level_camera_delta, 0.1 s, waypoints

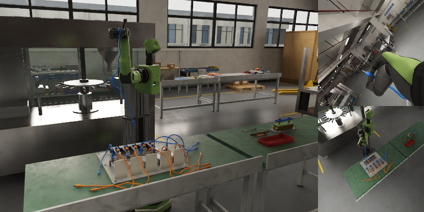R -220 -55 1489, 52 8 -85, -86 0 -52, 0, tips 19 36 106, 19 56 108, 7 46 62, -10 44 56. Base. Camera 1629, 0 24 97, 100 -1 0

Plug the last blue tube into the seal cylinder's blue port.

R501500500500500500501t500512494i503487491m500500500r500500500 B500500499
